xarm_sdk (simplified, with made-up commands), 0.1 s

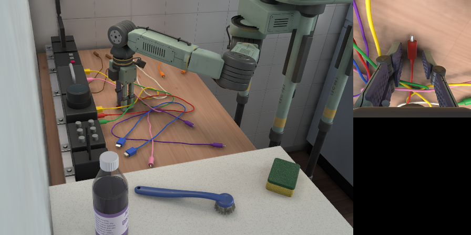R 691 48 21, 0 0 -100, 36 -93 0, 31. Base. Camera 931 1130 714, -31 -77 -56, -94 33 7
arm.set_servo_cartesian([690.8, 47.8, 20.7, 179.8, 0.1, 21.1])
arm.set_gripper_position(222)
base.move(0.0, 0.0, 0.0)

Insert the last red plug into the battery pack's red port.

arm.set_servo_cartesian([690.9, 47.7, 20.6, 179.8, 0.2, 21.2])
arm.set_gripper_position(3)
base.move(0.2, 0.0, 0.0)
